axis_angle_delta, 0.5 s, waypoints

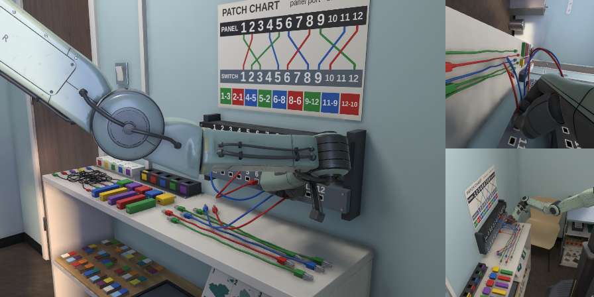R 445 596 120, 2 83 -55, -100 3 1, 0, tips 24 51 146, 23 67 150, 8 54 76, -13 52 67. Base. Camera 699 -253 411, -45 87 -20, 89 46 0

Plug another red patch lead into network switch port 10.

position: 0.0 -0.1 0.1; rotation: 0.83 -0.55 0.00 0.7; gripper: 0.0; thumb: -0.3 0.1 -0.1; index: 0.0 -0.8 -0.4; middle: 0.0 -0.1 0.9; ring: 0.0 -0.3 0.8
base: 0.0 0.0 0.2
